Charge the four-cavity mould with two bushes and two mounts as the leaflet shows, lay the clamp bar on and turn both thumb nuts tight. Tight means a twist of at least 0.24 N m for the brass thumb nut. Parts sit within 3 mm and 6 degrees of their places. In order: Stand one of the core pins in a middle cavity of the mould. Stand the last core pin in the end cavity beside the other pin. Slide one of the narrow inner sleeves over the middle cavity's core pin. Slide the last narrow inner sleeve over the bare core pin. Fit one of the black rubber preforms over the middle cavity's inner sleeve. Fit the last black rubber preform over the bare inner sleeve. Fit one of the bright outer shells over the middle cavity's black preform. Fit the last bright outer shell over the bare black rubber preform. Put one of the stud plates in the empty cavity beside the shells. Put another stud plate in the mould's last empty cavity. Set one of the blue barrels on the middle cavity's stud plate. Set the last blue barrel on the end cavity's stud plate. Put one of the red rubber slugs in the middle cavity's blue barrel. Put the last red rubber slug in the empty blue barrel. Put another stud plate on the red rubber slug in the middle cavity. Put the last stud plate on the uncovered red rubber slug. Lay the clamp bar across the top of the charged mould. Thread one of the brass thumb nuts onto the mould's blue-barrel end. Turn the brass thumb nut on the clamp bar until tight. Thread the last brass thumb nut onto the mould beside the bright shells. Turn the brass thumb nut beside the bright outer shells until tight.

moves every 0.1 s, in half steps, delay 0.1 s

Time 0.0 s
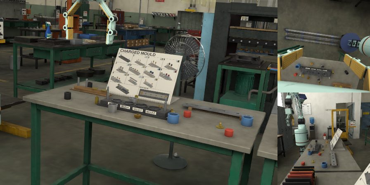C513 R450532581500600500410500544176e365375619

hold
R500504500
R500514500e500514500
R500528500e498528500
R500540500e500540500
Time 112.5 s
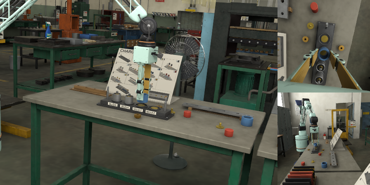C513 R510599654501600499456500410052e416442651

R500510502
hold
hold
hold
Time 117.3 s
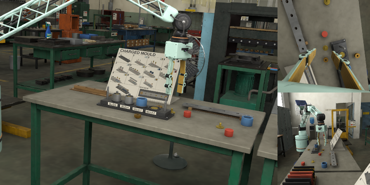C513 R552591662500600500425500433074e440469655

B500455499
B500448500
B500442500
B500438499
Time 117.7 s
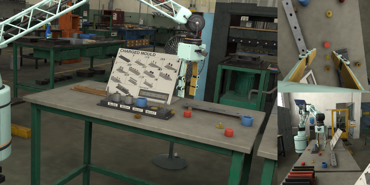C513 R568591654500600500425500434074e456469647

B500436499
B500436500
B501438500
B501442499
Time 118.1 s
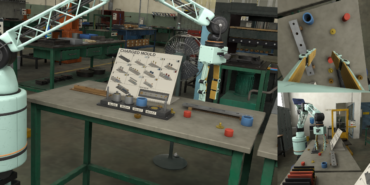C513 R593591641500600500425500434074e481469635

B500447499
B500455499
B500464500
B500474500
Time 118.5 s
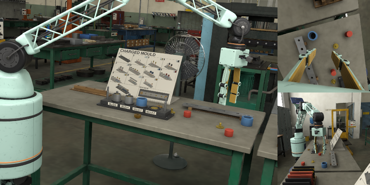C513 R613591631500600500425500434074e501470624

B500484500
hold
hold
hold
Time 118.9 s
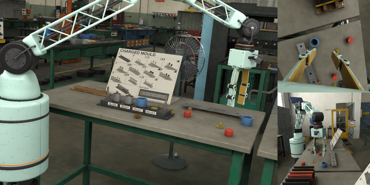C513 R620591627499600500425500434074e508470621

hold
hold
hold
R516508506500504500500
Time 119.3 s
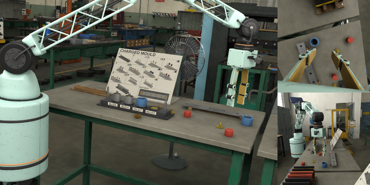C513 R620591627500600500425500434074e508470621

R533516509500510500504
R549530515500516500500
R553534516500520500500
R549538515
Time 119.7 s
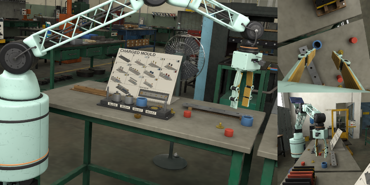C513 R627595630499600500420500441078e513477622

R537538512500504498500
R519530508
R508522505
R502510500
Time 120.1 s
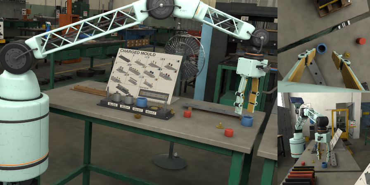C513 R633602632499600500417499444078e519491624

hold
R500500500
hold
hold
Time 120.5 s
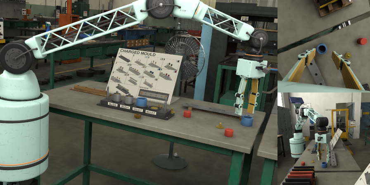C513 R634603632500600500417500444078e519490624

hold
hold
R514504497
R527510493
R523526492
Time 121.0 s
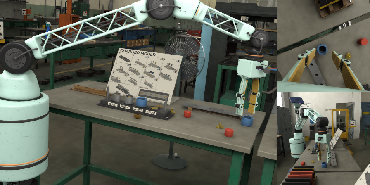C513 R635603631500600500417500444078e520491624

R512536497
R504536500
R502532500
R500520498
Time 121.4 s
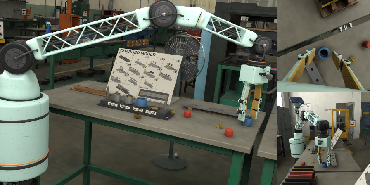C513 R638610631499600500417500444078e523500623

R500514500
hold
R500502500
hold
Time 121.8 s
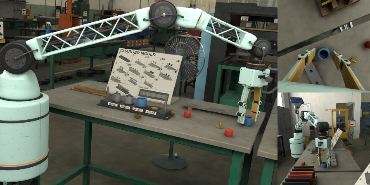C513 R638612631500600500417500444078e523500623

R500500500500500500464
R500500500
hold
hold
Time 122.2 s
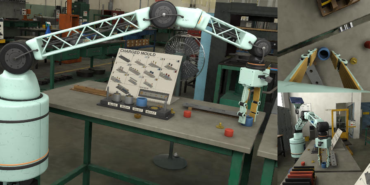C513 R638612631500600500417500444057e523500623

hold
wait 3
R500492500
R498482500
R490462501
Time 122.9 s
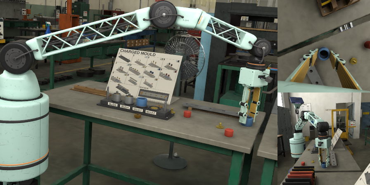C513 R638612631500600500417500444053e523500623

R477446504
R453438509500496500500
R430444513500490502500
R410454515500486502500
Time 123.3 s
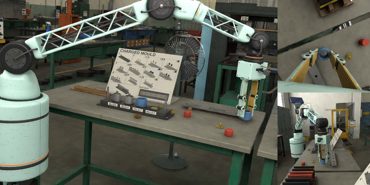C513 R633603631501600500418501443053e518488623

R400462516500484502500
R394468517500484504500
R392472517499484506500
R392476517499484506500
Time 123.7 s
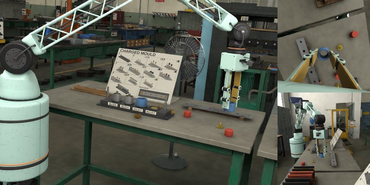C513 R612596635503600500425502434053e503462625

R394476517499484506500
R394476517499484506500
R394476517499484506500
R394476515499482506500
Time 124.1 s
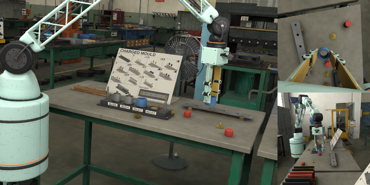C513 R589591638503600500433502426053e488444627

R394476515499482506500
R392476515499484506500
R392478515499488506500
R394478515499490506500
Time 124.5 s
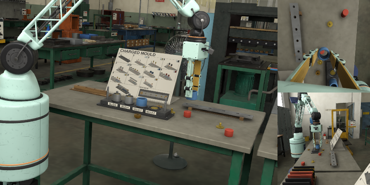C513 R566587642503600500443501418053e472430628

R394478513501490506500
R392486513501488506500
R394498511499486506500
R408524511499488506500
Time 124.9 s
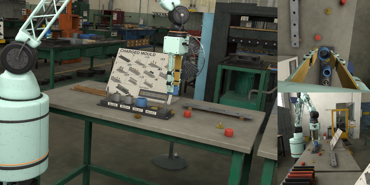C513 R543583645502600500450501413053e456419629

R427548509499492506500
R453564505
R476568502500498504500
R490554499
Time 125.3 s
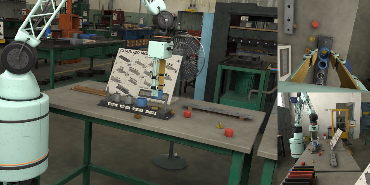C513 R527592646501600499456500410053e452417631

R498536500
R500514500
hold
hold
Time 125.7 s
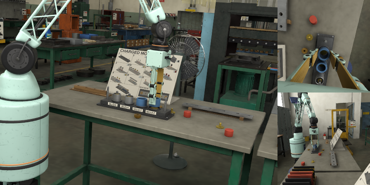C513 R526601646500600500456500410053e458421632

R500498500
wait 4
R500500500
R500504500
R500506502
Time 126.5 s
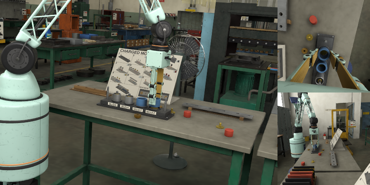C513 R526601646500600500456500410053e458421632

R500506500
R500506500
R500508500
R500508500
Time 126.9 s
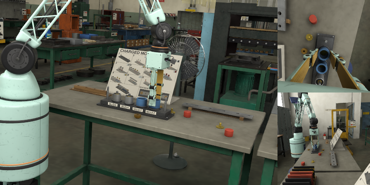C513 R526603646500600499456500410053e460422633

R500506500
hold
hold
R500500500500500500515
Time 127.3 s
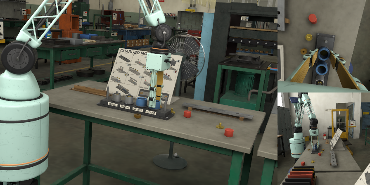C513 R526605647500600500456500410053e461422633

R500500500500500500511
hold
hold
hold
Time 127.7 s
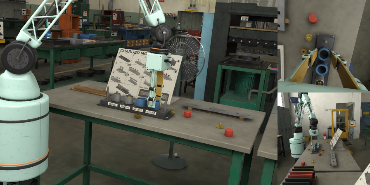C513 R526605647500600500456500410064e461422633

hold
R500498500
R500488500
R500476500
R498466500
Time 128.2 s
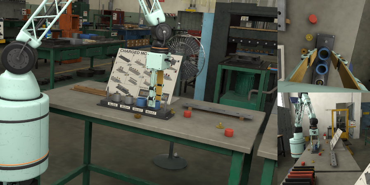C513 R526603647500600500456500410064e460422633

R504462496
R519458488
R540464478
R566484463
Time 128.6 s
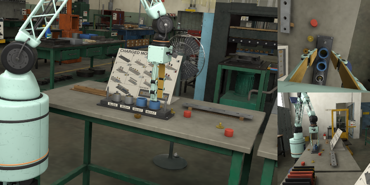C513 R528595645501600500456500410064e455418631

R589506457500500502500
R604518465
R606520487500500500497
R603516517
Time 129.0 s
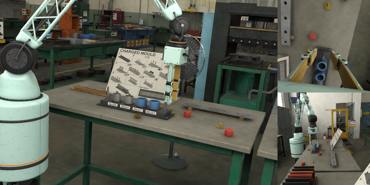C513 R547595637499600500456500410064e465424627

R594518540
R575522548
R554526538
R530526521
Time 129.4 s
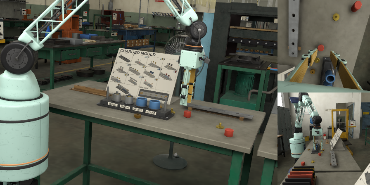C513 R565599645497600500456498410061e478436630

R511524509
R502514504
hold
hold
